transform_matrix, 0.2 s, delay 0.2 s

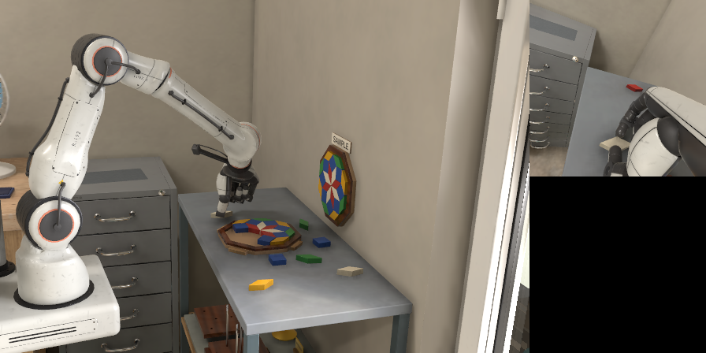R 538 225 21, -17 10 -98, 49 87 1, 8, tips 25 45 155, 25 85 157, 9 63 90, -14 59 80, -31 59 73. Base. Camera -21 -1311 618, 39 87 -28, 92 -40 3
matrix: -0.857 0.487 -0.171 0.538 0.475 0.874 0.104 0.225 0.200 0.007 -0.980 0.021; gripper: 0.008; thumb: 0.025 0.045 0.155; index: 0.025 0.085 0.157; middle: 0.009 0.063 0.090; ring: -0.014 0.059 0.080; little: -0.031 0.059 0.073
base: 0.000 0.000 0.000

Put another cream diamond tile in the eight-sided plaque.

matrix: -0.758 0.635 -0.148 0.546 0.622 0.772 0.131 0.161 0.198 0.007 -0.980 0.046; gripper: 0.000; thumb: 0.025 0.050 0.153; index: 0.026 0.079 0.154; ring: -0.015 0.060 0.080; little: -0.030 0.059 0.073
